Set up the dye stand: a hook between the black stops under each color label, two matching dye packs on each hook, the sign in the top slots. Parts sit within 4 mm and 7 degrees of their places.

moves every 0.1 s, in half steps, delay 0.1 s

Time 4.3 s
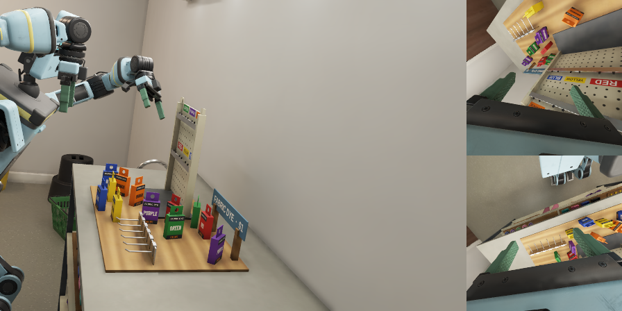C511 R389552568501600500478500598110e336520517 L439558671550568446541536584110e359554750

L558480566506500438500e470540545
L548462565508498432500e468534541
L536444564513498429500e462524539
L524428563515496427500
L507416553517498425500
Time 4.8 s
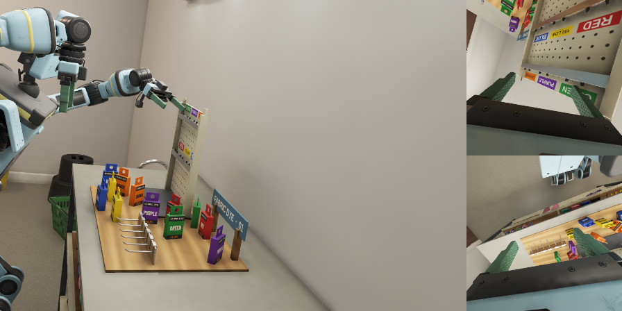C511 R389552568501600500478500598110e336520517 L452548688581530450553499585110e350562761

L490406541519500425500
L475404530523500428500e466508523
L458410514525502430500e468504519
L446418501524506434500e470504517
L439432488528510438500e477508514
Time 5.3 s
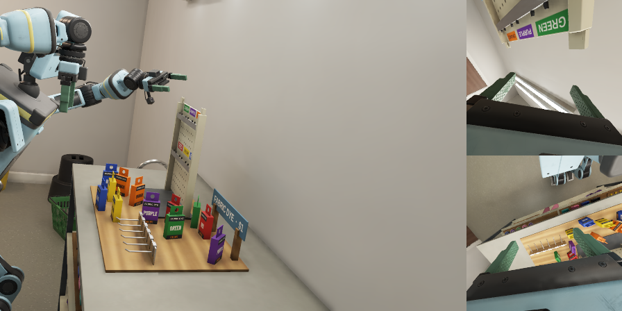C511 R389553568500600500478500598110e336520517 L446524696584481449536450579110e341565767

L432448475530512441500e479506512
L431466467531516445500e481506510
L418478452540520443500e483504508
L426498451539520453500e487506507
L435516448538520463500e496502502
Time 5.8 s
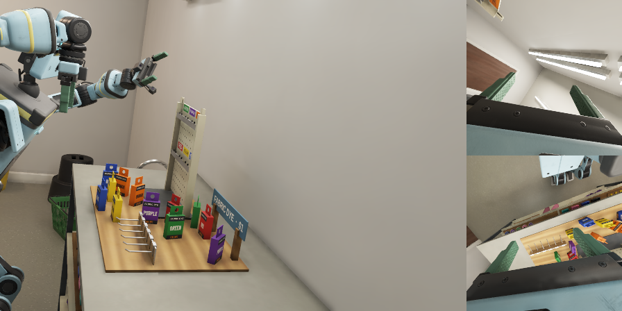C511 R389553568500600500478500598110e336520517 L427513688559461430510417555110e337566770

L441534448541520468500e496500502
L447546449543522472500e498494500
L454560453544520478500e498494500
L460570458546518482500e502498498
L465580467547516486500e502498498
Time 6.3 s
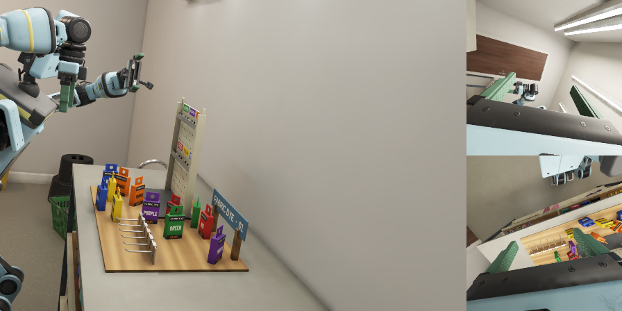C511 R389553568500600500478500598110e336520517 L412526675535480409493402518110e336566770

L472586477549514489500e504496496
L479588488551510491500e498494500
L486592497551508493500e502496498
L493592507551504495500e502496498
L500592518551500497500e504496496
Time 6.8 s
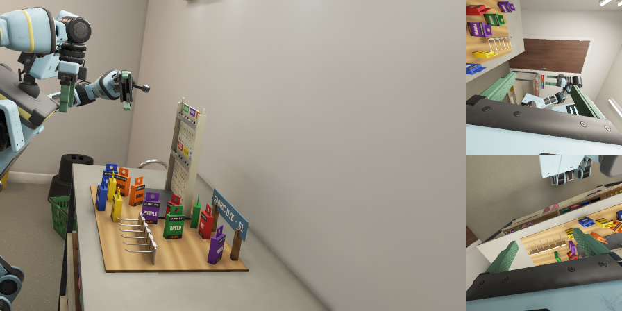C511 R389552568501600500478500598110e336520517 L406550671526522406483405473110e336565770

L503586528551498497500e500494498
L509580537550496499500e500496500
L512572543548492499500e504494496
L516566548544488498500e500494498
L517560554542486498500e498496500
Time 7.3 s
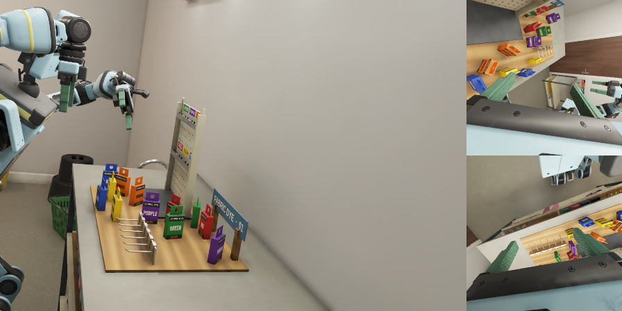C511 R389552568501600500478500598110e336520517 L408572680531561427483428433110e336564769

L518550560542486498500e500498500
L518542560541484496500e504496496
L518534560537484495500e500494498
L518528560534482497500e500498500
L516520560532482497500e500498500
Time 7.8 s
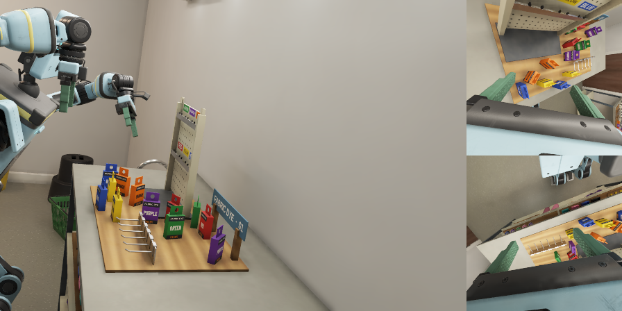C511 R389552568501600500478500598110e336520517 L413584697542581459493458410110e336563769

L517514556531482495500e502496498
L515510554527482494500e500494498
L511506549525484494500e500500500
L512502547523484494500
L510500543521486494500
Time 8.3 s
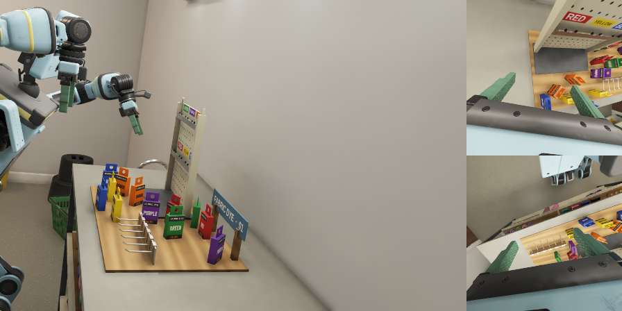C511 R389553568500600500478500598110e336520517 L418587711551585489508483402110e336563769

L509498537516486496500
L505496533515488495500
L505496529513490495500
L504496524510490497500
L504496518508492497500
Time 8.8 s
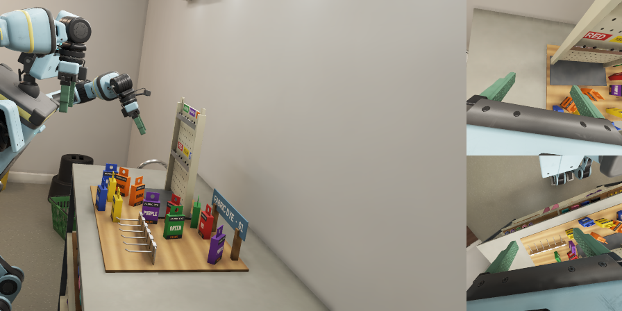C511 R389552568500600500478500598110e336520517 L420586721555583507519496402110e336562769

L503496514506494497500e502504500
L501498508504496498500e504506500
L500500504
hold
hold
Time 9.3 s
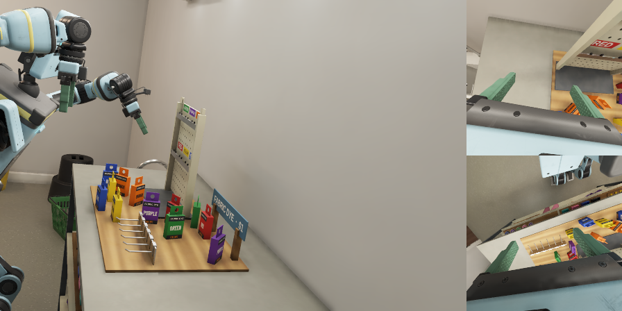C511 R389552568501600500478500598110e336520517 L420586724556582513523500403110e336563769

L500500500
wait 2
R500500498500502500500
R503502494502506498500
R503502488502512498500
R506502482502516496500
R508504479504520496500
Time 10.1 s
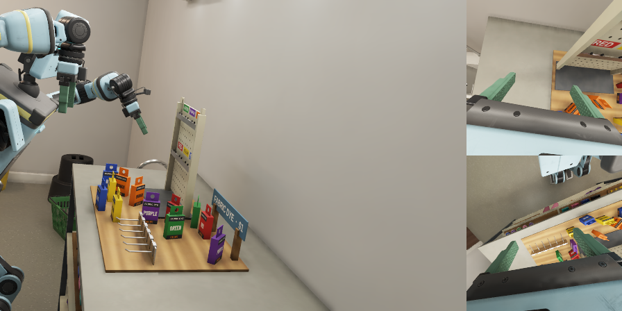C511 R390553566502600501484499599110e334521515 L420586724556582513523500403110e336563769

R509506473506526497500e494522477
R509510469507532495500e493528473
R511512465509534495500e491530473
R514514463511538495500e489532471
R514516459512542497500e491536469
